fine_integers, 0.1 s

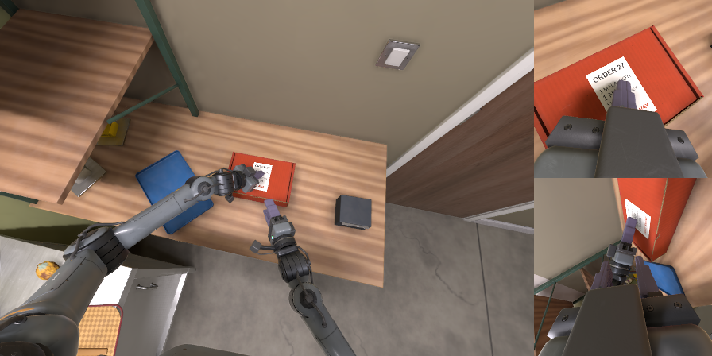R 391 31 201, 81 45 -37, -43 2 -90, 40. L 545 90 94, 52 -47 -71, -67 -74 0, 0. Base. Camera 215 9 929, 36 6 -93, 16 -99 0
39144,3103,20059,-15964,11981,-5536,4015,54525,9032,9428,24953,-9650,10272,0,0,0,0

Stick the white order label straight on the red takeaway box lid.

39189,3141,20030,-15951,11962,-5551,4015,54017,9053,9428,24949,-9649,10261,3,11,-7,2
